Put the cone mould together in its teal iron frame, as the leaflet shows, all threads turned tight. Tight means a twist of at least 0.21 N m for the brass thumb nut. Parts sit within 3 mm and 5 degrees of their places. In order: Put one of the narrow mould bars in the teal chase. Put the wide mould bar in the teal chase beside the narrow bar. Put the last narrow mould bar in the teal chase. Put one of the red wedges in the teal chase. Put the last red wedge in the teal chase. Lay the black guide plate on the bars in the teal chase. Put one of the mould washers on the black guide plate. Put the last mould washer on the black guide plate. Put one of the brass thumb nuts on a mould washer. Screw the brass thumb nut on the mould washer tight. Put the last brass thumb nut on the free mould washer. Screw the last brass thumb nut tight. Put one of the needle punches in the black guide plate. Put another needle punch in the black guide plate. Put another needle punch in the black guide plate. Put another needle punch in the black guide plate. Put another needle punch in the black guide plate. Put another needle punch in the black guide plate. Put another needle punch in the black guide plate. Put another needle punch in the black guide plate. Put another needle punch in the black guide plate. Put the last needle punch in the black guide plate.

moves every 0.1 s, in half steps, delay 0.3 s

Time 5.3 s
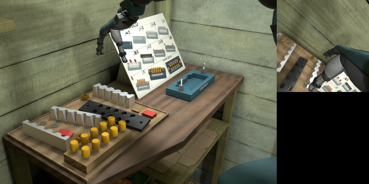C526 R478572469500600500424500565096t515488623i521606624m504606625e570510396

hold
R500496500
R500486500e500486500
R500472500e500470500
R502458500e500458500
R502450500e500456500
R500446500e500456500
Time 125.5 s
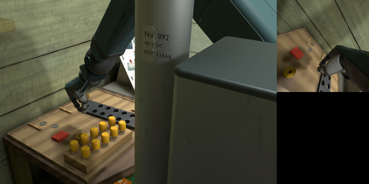C526 R456607442508598519421495561000t515538624i516555625m506543574e517497367

R480506479i499517500
R475506474496498501500
R469508468496496501500
R462510462494496501500
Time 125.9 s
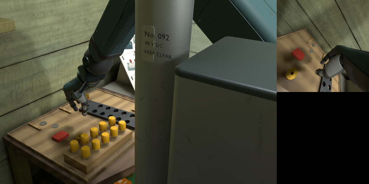C526 R454608440508598518420496560017t515525625i516570625m506543574e517497366

R460510460494496501500
R460510460494496501500
R465508465494496499500
R470508470496496499500
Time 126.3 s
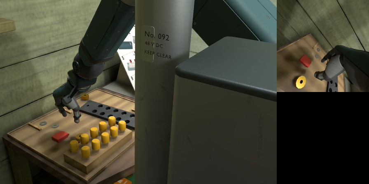C526 R447610433507599514419497558024t515520624i515574626m506543574e514498364

R477506476
R484504482498498501500
R490502489
hold
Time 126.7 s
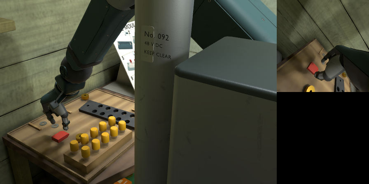C526 R441612426507599511417500556024t515520624i515574626m506543574e510499362

hold
R500512498
R500528498
R500536500
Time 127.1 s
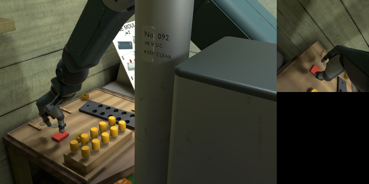C526 R439612424507599510417500556024t515520624i515574626m506543574e509500362

R500536500
R500530500
R500522498
R500510500500500500500
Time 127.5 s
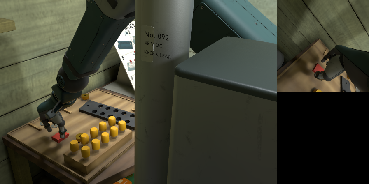C526 R439618424507599510417500556024t515520624i515574626m506543574e507502363

hold
hold
Rt500506500i500495500
hold
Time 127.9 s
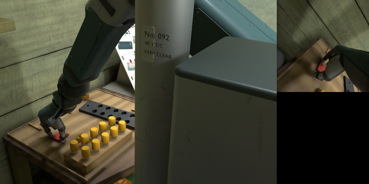C526 R439621424507599510417500556024t515520624i515574625m506543574e506505364

Ri500494500
Rt500505500i500493500
Rt500505500i500493500
Rt500499500i500492500
Rt500498500i501491499
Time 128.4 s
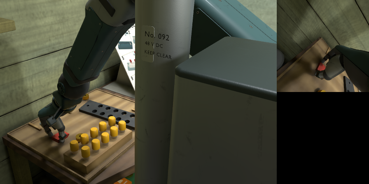C526 R439621424507599510417500556019t515523625i515572626m506543574e506505364

Rt500501500i501494499
Rt500508499i501491498m500500499
Rt501513497i502487496m500500497
Rt501515496i502483495
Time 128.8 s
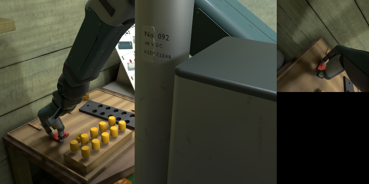C526 R439621424506599511417499556016t515524625i514568627m506543574e506505364

Rm500500497
Rm500500497
Rm500500497
Rm500500497
hold
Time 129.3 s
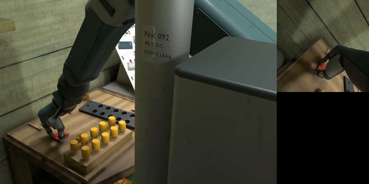C526 R439621424507599511417500556013t515526624i515566626m507544571e506505364

Rm500500497
R502494499
R502478499m500500497
R503458503
R505448505500502500500t501511498i502489497m500501498
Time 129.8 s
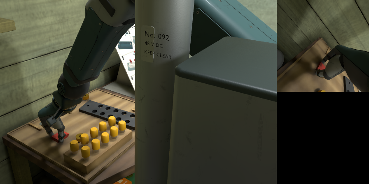C526 R439621424506599511417499556013t515526624i515566626m507544567e506505364

R521452517498510501500t501509498i502490497m500501498
R540460538497520505500t501511498i502488497
R559470555496528509500t501513497i502487497
R571480564495532511500t501514496i502486496
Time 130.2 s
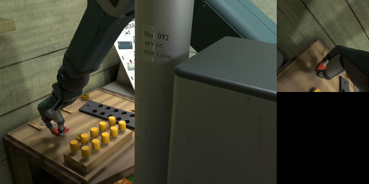C526 R439614424507599510417500556014t515526624i515566626m507544564e508501362

R576488570495534511500t501515496i502485495
R580492570495534511500
R580492570495534511500i502485496
R582492571495534511500
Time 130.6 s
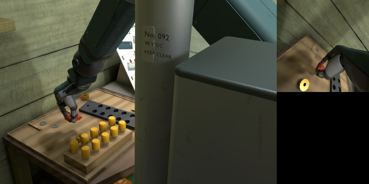C526 R450608434502600506429497570014t515526625i515566626m507545563e515497364

R581492573497534512500
R581492573497534512500
R583492573497534514500
R583490573499534514500
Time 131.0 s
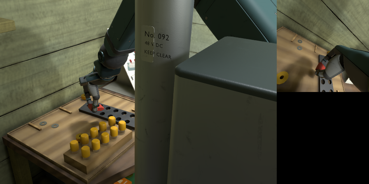C526 R465606449495600502449495586014t515526624i515565626m507545563e522497370

R585490574499534514500
R585490574499532514500
R587492574499532514500
R587492574501534515500
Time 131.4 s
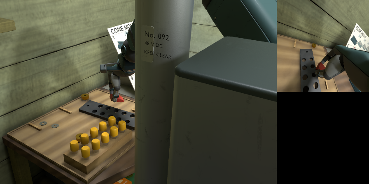C526 R481605464485599502472494596014t515526624i515565626m507545563e530498375

R589492575501534515500
R589492575501532515500
R589492575501532515500
R587492574503532515500
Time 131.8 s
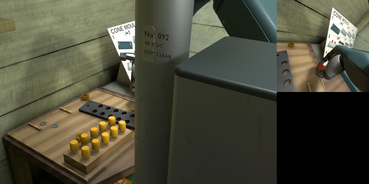C526 R498603480476597506497493600014t515526624i515565626m507545563e537502381

R587490574503530515500
R590492573503530515500
R590492573503530515500
R587492574505530515500
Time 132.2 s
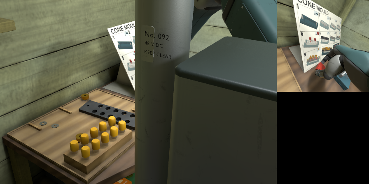C526 R515601496467594512521494598014t515526624i515565626m507545563e544508387

R586492572505528515500
R582492569505526515500
R570492558503522513500
R553494544504516509500
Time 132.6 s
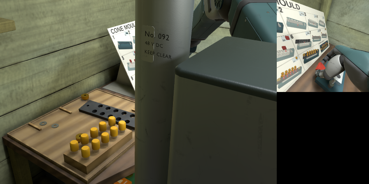C526 R533600512460589521542497591014t515526624i515565626m507545563e552518393

R533496524503510505500
R516498510
hold
hold
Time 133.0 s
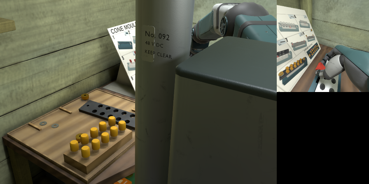C526 R546598525456585529556500583014t515526624i515565626m507545563e557533398

hold
B505500500
B517500500
B531500499
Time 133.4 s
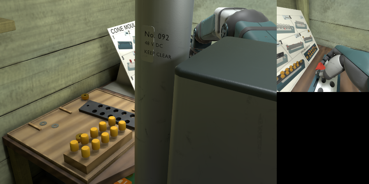C526 R548598526456584531558500582014t515526624i515565626m507545563e558535399

B539500498
B537500498
B524500499
hold
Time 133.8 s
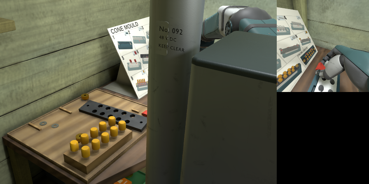C526 R554598533456584531558500582014t515526624i515565626m507545563e562535404

hold
hold
hold
hold
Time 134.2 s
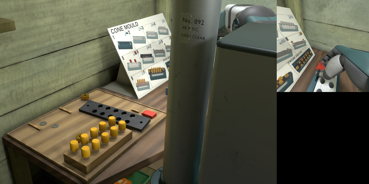C526 R559598540456584531558500582014t515526624i515565626m507545563e568535413

hold
hold
hold
R487512509501500502500i502486496
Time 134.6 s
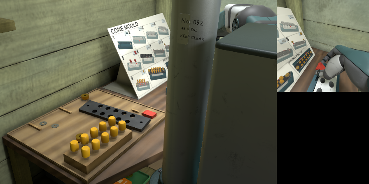C526 R559598540456584531558500582014t515526624i515565626m507545563e568535413

R473526518503500505500t502513497i502488497
R471540518503500505500t502512497i502489497
R480542514503500503500t501511498
R497534503t501510498i501490498
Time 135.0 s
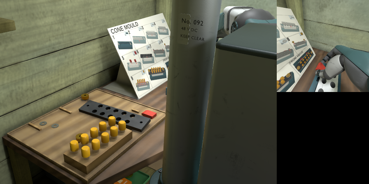C526 R557600541455584531558500582014t515526624i515565626m507545563e568537413

R510522492i501491498
R520506486500500498500t501510498
R523498483499500498500t501509498
R520502486497500497500m500500501
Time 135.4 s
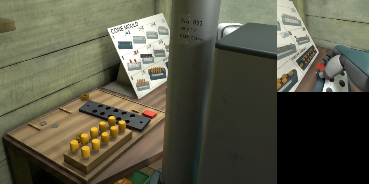C526 R554608543454583533558500582015t515526625i515566626m507545563e566550414

R515508489
R510514494
R505512497
R500508498i501491498
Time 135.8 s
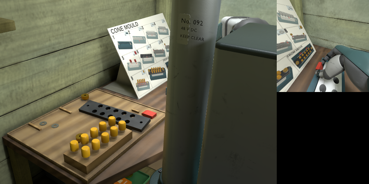C526 R558609540456584532558500581015t516526625i515566626m507545563e568542414

hold
hold
hold
hold
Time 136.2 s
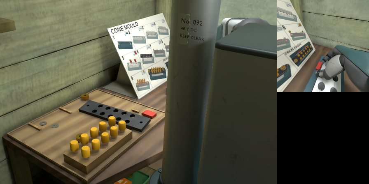C526 R559611540456584532558500581015t516526625i515566626m507545563e568542414

R500502500t501506499i501493499
Rt500502500i500498500
Rt500499500i500501500
Rt500497500i500503500
Rt500495500i500505500
Rt500494499i500507499m500500502
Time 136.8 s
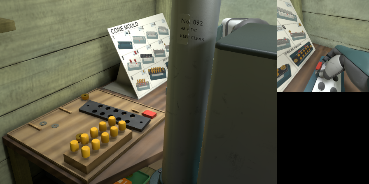C526 R559611540456584532558500581015t516525625i515566626m507545563e568542414

Rt499498500i500504499m500500506
hold
Rt500502500m499500506
Ri500499500m499499505
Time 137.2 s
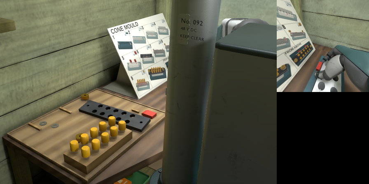C526 R559611540456584532558500581023t516520625i515571626m507545564e568543414

Rm500499504
Rm500500502
Rm500500502
R502496500m500500501
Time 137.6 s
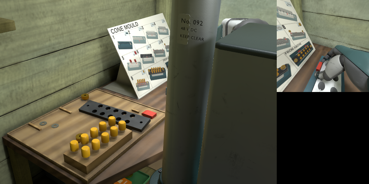C526 R559611540456584532558500581023t515521624i515573626m506544571e568543414

R500484500
R499470498
R491472487500498500500
R483482477
R481496475500498500500
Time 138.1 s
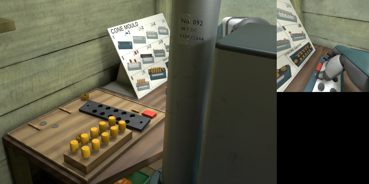C526 R559609540456584532558500581022t515521624i515573626m506543574e568542414

R485504478500498500500
hold
R497500497
hold
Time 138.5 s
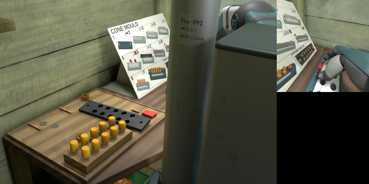C526 R556606536455584531557500582022t515521624i515573626m506543574e567532412

hold
R500500498
R500504498
R500506500
R500510500
R500512500
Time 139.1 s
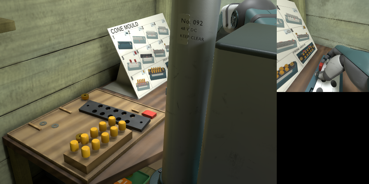C526 R555607535455584531557500582022t515521624i515573626m506543574e567530411

R500516500498500500500
R498520500
R498522500i499502500
R496514499
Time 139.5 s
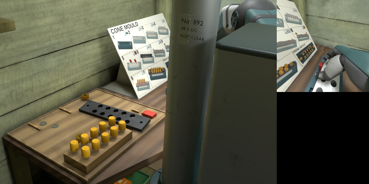C526 R555607535455584532557499582021t515521624i516572625m506543574e567531412

R497512497
hold
hold
R497510497
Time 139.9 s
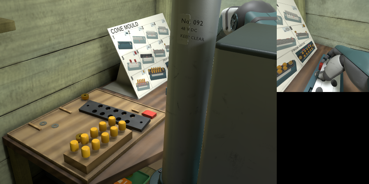C526 R555609535455584532557499582022t515521624i515573625m506543574e567532412

R493510494i500499500
R491510494
R491508494
R493510496i499498500
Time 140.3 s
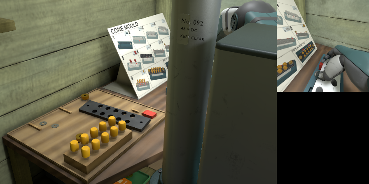C526 R555609535455584532557499582022t515521624i515573625m506543574e567532412

R495512497
R495514497
hold
hold
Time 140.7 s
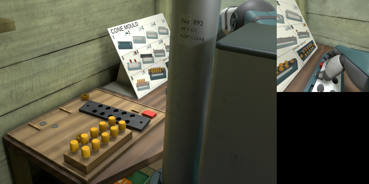C526 R554610534455584531556499583022t515521624i515573625m506543574e566532412

R493490494496500499500
R487470487496496499500i500497500
R468462462498488491500i500498500
R451472431500478484500i501500500
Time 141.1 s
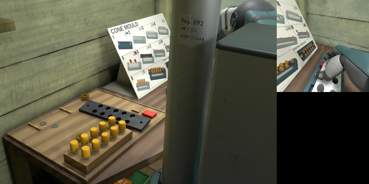C526 R554610534455584532556499583022t515521624i515573625m506543574e566531412

R438486413499472479500i500501500
R435494409499470479500
R434498408499468479500
R434498408499468479500
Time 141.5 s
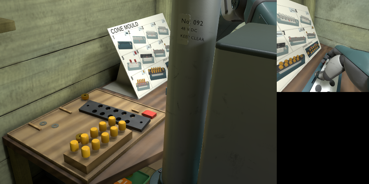C526 R547604523459587526547495588021t515521624i515572625m506543574e564519408

R433498410501468480500
R435498412501468480500
R435500412501468480500
R435500412501466480500
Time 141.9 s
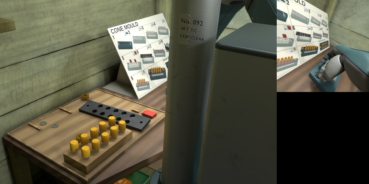C526 R535604504468593519525489596021t515521624i515572625m506543574e559505400

R436498413503466480500
R438498415502466482500
R440498416502468482500
R439500418504466482500
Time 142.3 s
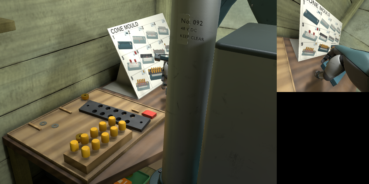C526 R523604486478597514500485599021t515521624i515572625m506543574e554495392

R441500420504466482500
R441500420504466482500
R443498421504466484500
R443500421506466485500
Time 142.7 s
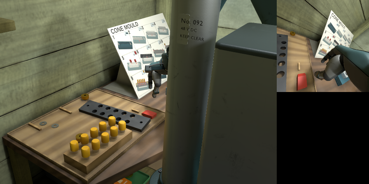C526 R512604468488598514474484595021t515521624i515572625m506543574e549489384

R444500423506466485500
R446500423506466485500
R446500423505466487500
R446500423507466487500
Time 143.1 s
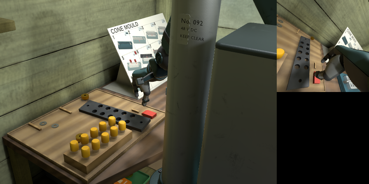C526 R501604452496599516450484585021t515521624i515572625m506543574e545484377

R448500426507466487500
R450500426507466487500
R450500426509466488500
R450500426509466488500
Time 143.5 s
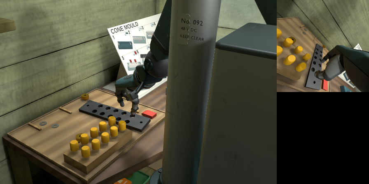C526 R491604437502598522429486569021t515521624i515572625m506543574e541482370

R452500427509466490500
R452500427509466490500
R452500427509466490500
R451500429509466490500
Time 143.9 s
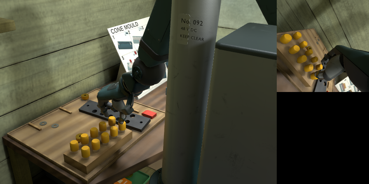C526 R482603422505596529413490548021t515521624i515572625m506543574e537480364

R453500429511466490500
R454500427511464490500
R456500428510466492500
R455500430510466492500
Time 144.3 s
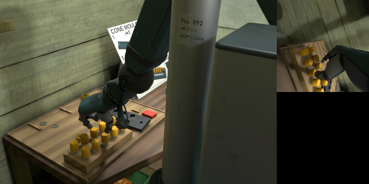C526 R472603408504593537403494525021t515521624i515572625m506543574e534479358

R461500439510472494500
R470500454507478496500
R484500472504488499500
R493500488
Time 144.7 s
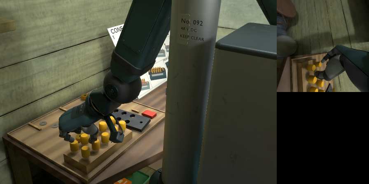C526 R463603394500589545400500500021t515521624i515572625m506543574e530478352

hold
hold
hold
hold
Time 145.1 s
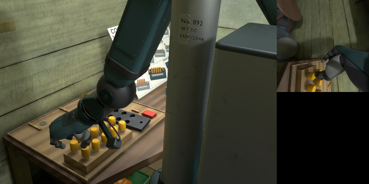C526 R460603390497588548400501492021t515521624i515572625m506543574e529478350

B503500500
B510500499
B521500498
B532500497
B543500496
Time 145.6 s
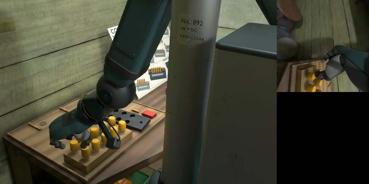C526 R460603390497588548400501492021t515521624i515572625m506543574e529478350

B552500495
B559500495
B564500495
B567500494
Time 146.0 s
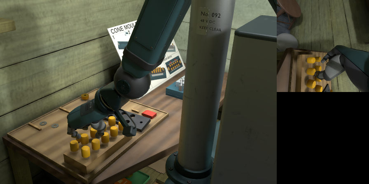C526 R470603403497588548400501493021t515521624i515572625m506543574e536478360

B569499494
B569499494
B566500496
B561500497
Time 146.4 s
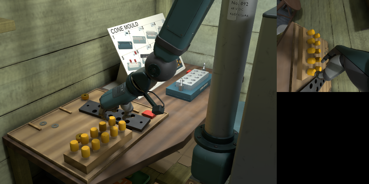C526 R487603426498588548400501495021t515521624i515572625m506543574e552478382

B554500496
B546500496
B537500497
B526500497
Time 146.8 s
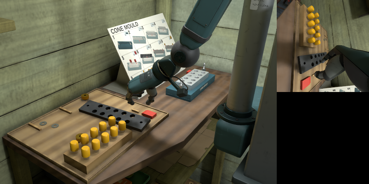C526 R504603449499588548400501496021t515521624i515572625m506543574e569478405

B515500499
B508500503
B513500515
B526501533
